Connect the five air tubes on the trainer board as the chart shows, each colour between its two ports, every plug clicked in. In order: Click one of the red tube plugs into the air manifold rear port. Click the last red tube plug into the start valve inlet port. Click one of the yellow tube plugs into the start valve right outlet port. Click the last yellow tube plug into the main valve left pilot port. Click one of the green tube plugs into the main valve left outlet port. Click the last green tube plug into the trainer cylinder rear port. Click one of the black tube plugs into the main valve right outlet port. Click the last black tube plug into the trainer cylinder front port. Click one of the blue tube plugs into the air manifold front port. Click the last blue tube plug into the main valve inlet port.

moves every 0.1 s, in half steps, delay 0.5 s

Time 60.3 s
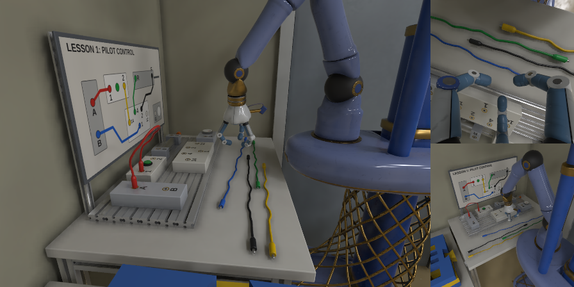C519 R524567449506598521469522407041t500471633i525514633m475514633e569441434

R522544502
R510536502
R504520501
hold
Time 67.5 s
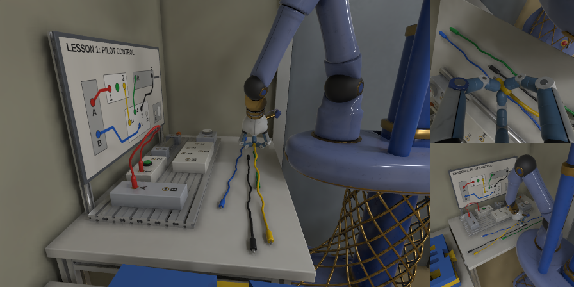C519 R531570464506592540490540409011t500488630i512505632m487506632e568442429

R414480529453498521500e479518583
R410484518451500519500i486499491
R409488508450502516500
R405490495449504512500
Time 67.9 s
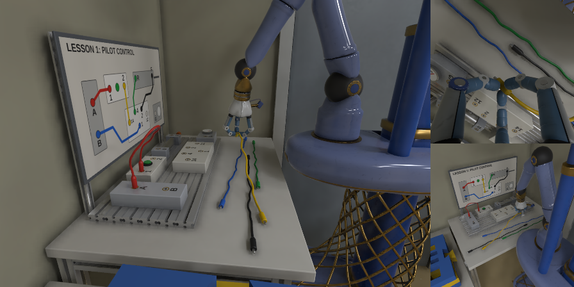C519 R515564475488599512498512401011t500487631i512506632m487507632e571439450

R402492480447506508500
R399496465451506502500
R397498454454506495500
R402502441459506490500
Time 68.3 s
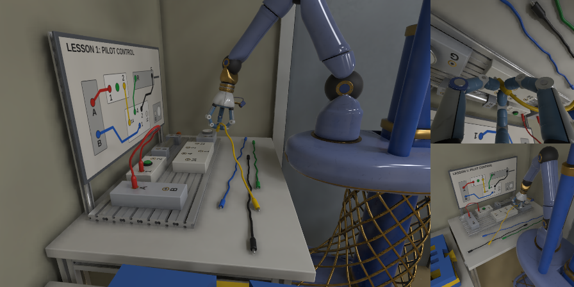C519 R496560479476595479498478402012t500486632i512506632m488507632e565445467

R406506430464504487500i486499491
R414510423471500484500
R422514421477498483500
R432518421485496485500
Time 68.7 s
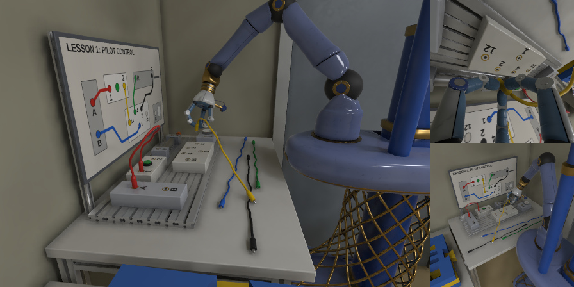C519 R477558475473584453495450414012t500486632i512506632m488507632e555454477

R444520425492494488500
R458524434497490493500
R470526447498488498500
R481528461498488500500
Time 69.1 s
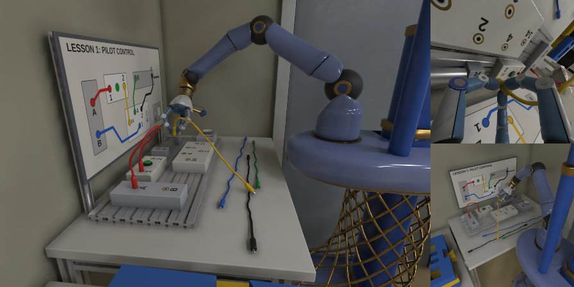C519 R456559459482573434487431429012t500486632i512506632m488507632e537476479

R489524475498492500500
R496514489
R499504496500500502500
hold
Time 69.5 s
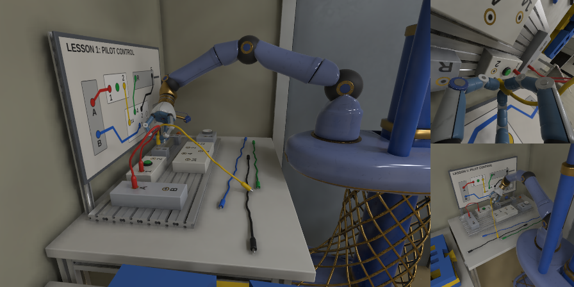C519 R447563447491572431487430430012t500486632i512506632m488507632e529487474

hold
hold
R502502500500500498500
R502510500501498496500
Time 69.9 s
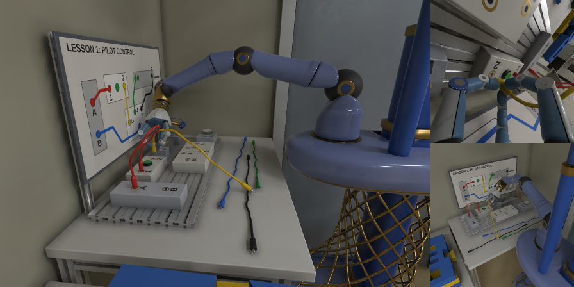C519 R445567442494571430490430430012t500486632i512506632m488507632e525496471

R502516498503494495500
R500512498
hold
hold
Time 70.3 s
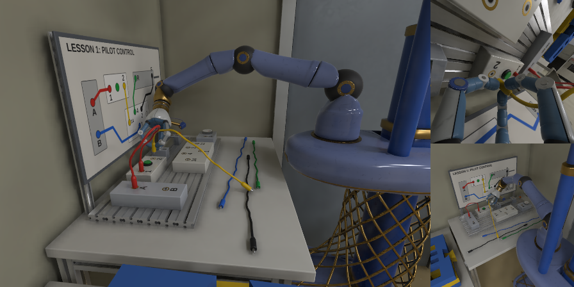C519 R445567442494571430490430430012t500486632i512506632m488507632e525496471

R502500500
hold
hold
R496502499
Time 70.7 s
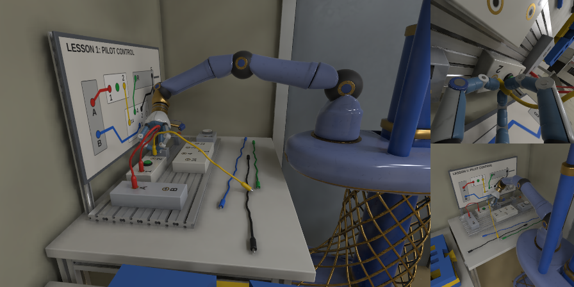C519 R446569442498572431490431428012t500486632i512506632m488507632e523500470

R493504496
R491506492
R493506493
R497506495
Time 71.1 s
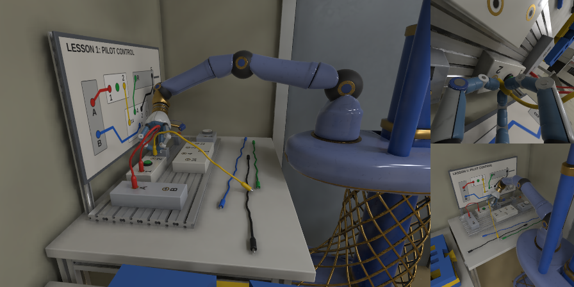C519 R446570442498572431490431428012t500486632i512506632m488507632e523500471

R498506498
Rt500504496i489495493m510494493
hold
hold
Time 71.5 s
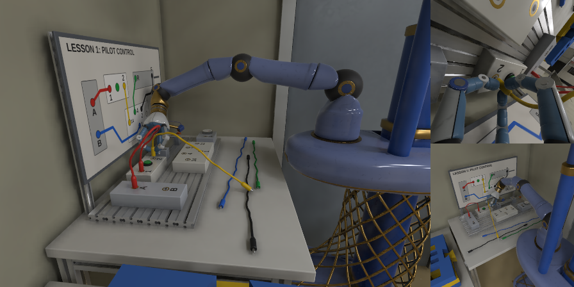C519 R444571441498572431490431428012t500486632i512506632m488507632e523503470

Rt500501499i489496492
Rt500501500m511495492
R500504500504502499500t500500501
R500506500519504498500i488497492
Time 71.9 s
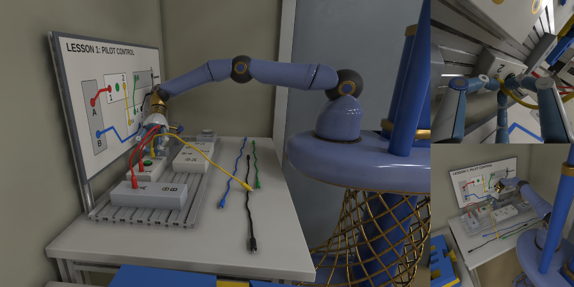C519 R444571440498572431491431428011t500488630i512506632m488507632e522504469

R500506502531506496500
R500506502536508495500m511496492
R498506502536510495500
R498506502536510495500t500502499i489496493m510495494
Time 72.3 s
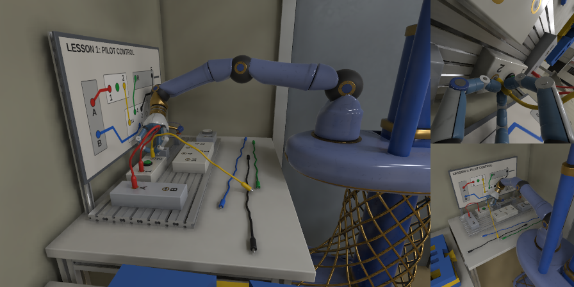C519 R444571440497573431490431428010t500489629i513505632m488506632e522503469

R499504504531508496500m510495494e502476451
R499504504519504498500t500501499
hold
hold
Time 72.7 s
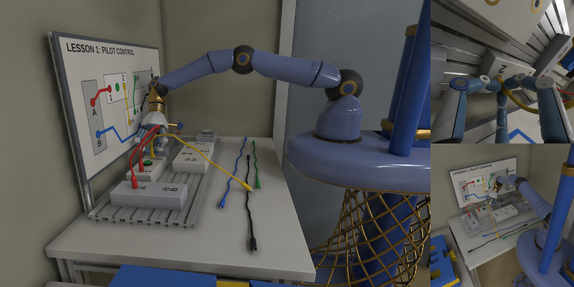C519 R444572441497586450484450415010t500489629i513505632m488506631e523494461

hold
Ri490497494m509497495
R499506504i496499498m504499498
Rt500499500i500500501m500501500
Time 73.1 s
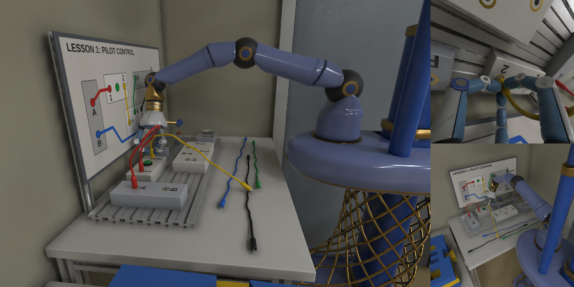C519 R444572441497593462480462409009t500490629i513504632m488505631e523491455

Ri501501500m499501500
Rt500497500i501501500m498501500
Rt500497500i502501499m497501500
Ri502501499
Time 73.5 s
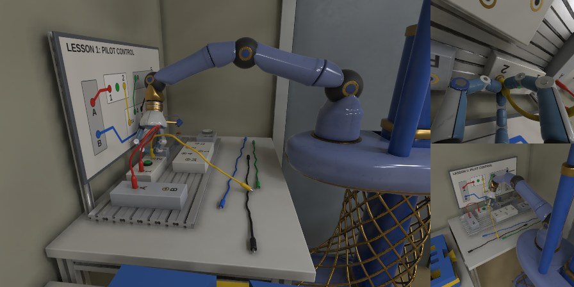C519 R444572441497593463480463409009t500490629i513504632m488505631e523491455

hold
Ri501501500
Ri500501500
hold
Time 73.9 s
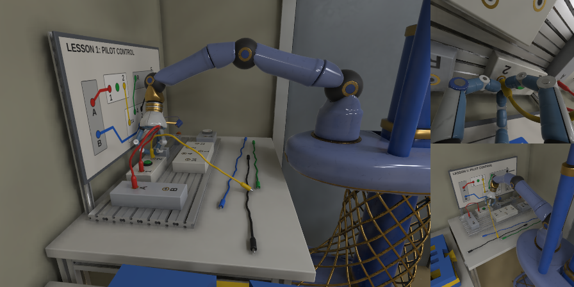C519 R444573441497593463480463409014t500487629i516505632m486506631e523491455

R501496496502496502500
R502492492501494504500
R502490488503492505500i499500500
R502490490503492505500
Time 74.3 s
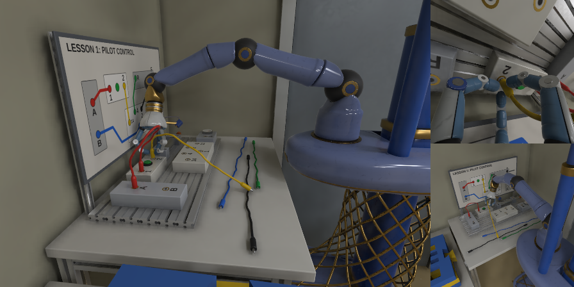C519 R443573441497593463480463409017t500486629i517506632m484507631e523491455

R502492492501494504500t500498502i499501501m500501501
Rt500497503
hold
hold
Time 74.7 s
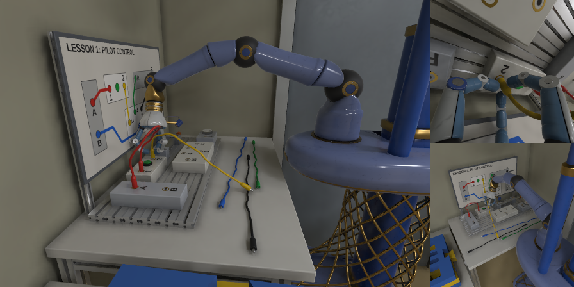C519 R444572440496593464484464408017t500486629i517507632m484507631e524489454

hold
Rt500498501i498500500m502500500
Rt500499501i495499500m504499500
hold
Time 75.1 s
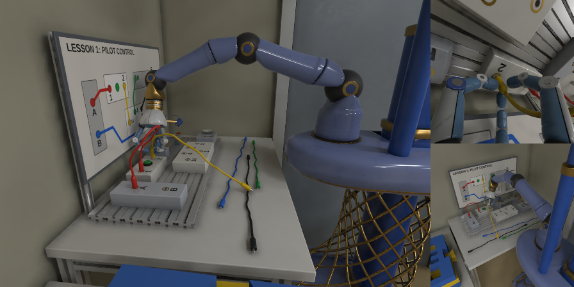C519 R444571439495593464487464408019t500484631i516508633m484508632e524487454

Ri495498500m504498500
Ri499500500m504498500
Rm504498500
Rt500504498i494497496m505498497
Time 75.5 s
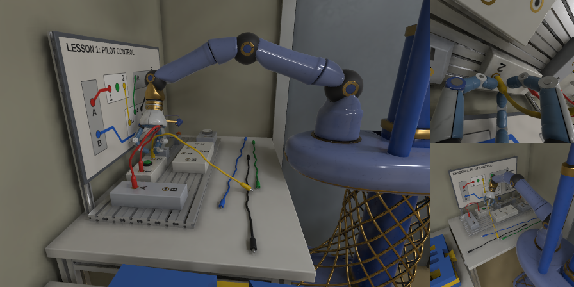C519 R444571439495593464487464408019t500482632i515508633m485508632e524487453

Rt500509495i488493491m510494492
Rt500513492i483490487m513492488
R500500498509500498500i484491487m514492488
R499502496519500498500t500516490i482489485m516491486
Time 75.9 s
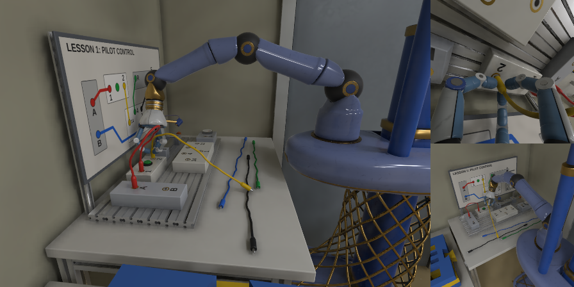C519 R444571439495593464487464408014t500482633i512507633m489506633e524487453

R497506495517498497500t500517488i481489483m518491485
R499512496t500518488i480489483m519490484
R498516498502500500500
R501520496
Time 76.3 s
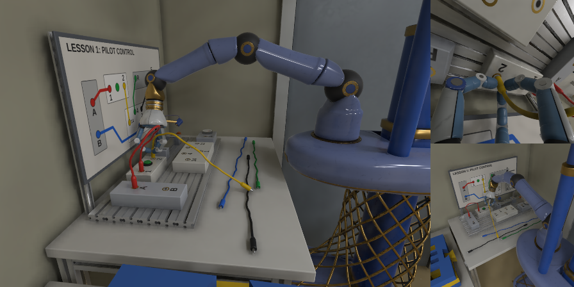C519 R444571440496594467487466407010t500482633i510506632m491504631e524488453

R499522496
hold
R499516496
hold
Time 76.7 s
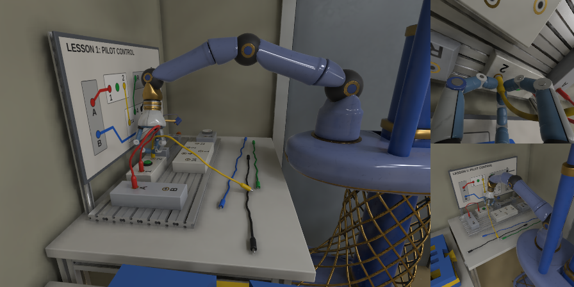C519 R444572440497597474487474404009t500483633i509506631m491504631e524488450

hold
R500504498
R500496500
R500494500
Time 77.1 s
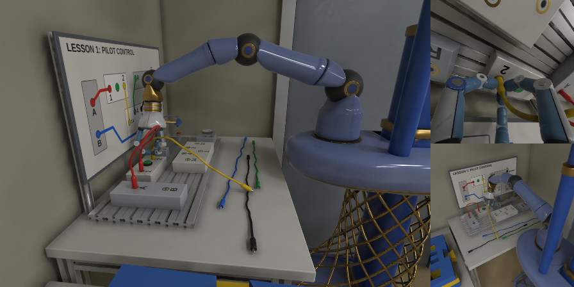C519 R444573440496597475487474404009t500483633i509506631m491505631e524489449

Rt500518487i480488482m520489483
hold
hold
R500498500t500516488i482489484m517491485
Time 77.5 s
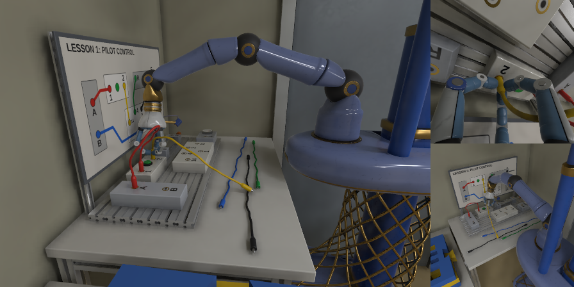C519 R444573440497597475487475404009t500483633i509506631m491505631e524488449

Rt500506494i495497493m505498494
Rt500494498i510505500m490507500
Rt500488500i516509501m485510501
R502498502t500486502i517509502m483511502
R503498507t500492501i510506501m490506502
R504494521t500498500i503502501m497502501
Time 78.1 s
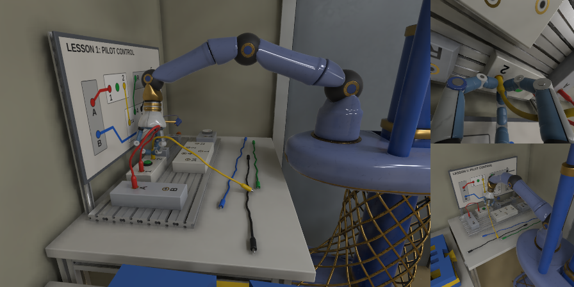C519 R444572440497597474487474404009t500483634i509505632m491504631e524488449

R506486540t500501499
R513480558i499500500
R522476564500504498500
R541478549502516498500
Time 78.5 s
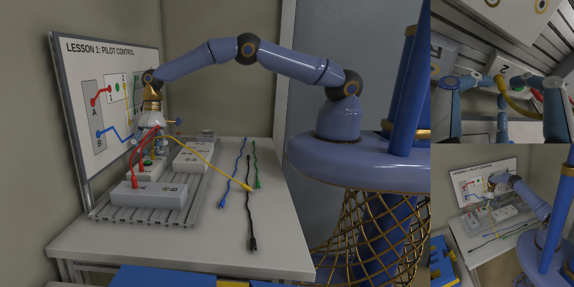C519 R444572440496597474487474404040t500471634i524513632m476514632e524488450

R560484525506530499500
R583486503509542498500
R602486490509548496500e568402455
R614486480509550494500e574408446
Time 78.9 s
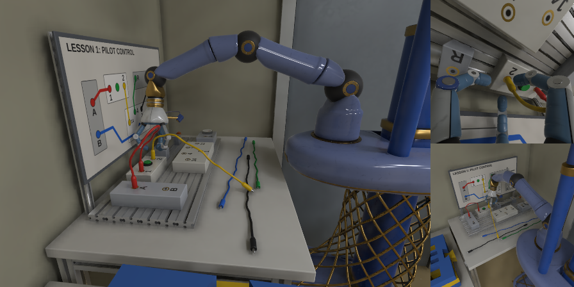C519 R445569447496597474487474404042t500471633i525515633m475514633e525485453

R619488469510552492500e579420445
R619492457508554491500e579434445
R615494448508554491500
R610494439508554489500
